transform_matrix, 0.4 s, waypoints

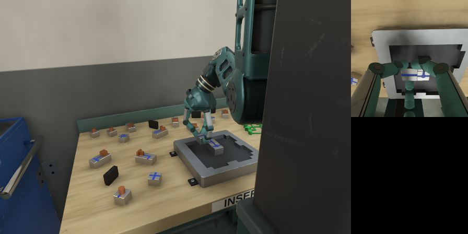R 336 -3 77, 0 1 -100, -44 -90 -1, 24, tips 0 -12 151, 10 6 151, -33 19 152. Base. Camera -218 223 366, 90 -23 -36, -27 -96 -5
matrix: 0.897 -0.441 0.003 0.336 -0.441 -0.897 0.006 -0.003 0.000 -0.007 -1.000 0.077; gripper: 0.024; thumb: 0.000 -0.012 0.151; index: 0.010 0.006 0.151; middle: -0.033 0.019 0.152
base: 0.000 0.000 0.000

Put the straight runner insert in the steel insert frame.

matrix: 0.901 -0.433 0.006 0.336 -0.433 -0.901 0.015 -0.004 -0.001 -0.016 -1.000 0.065; gripper: 0.009; thumb: -0.001 -0.009 0.149; index: 0.001 0.008 0.148; middle: -0.019 0.007 0.146
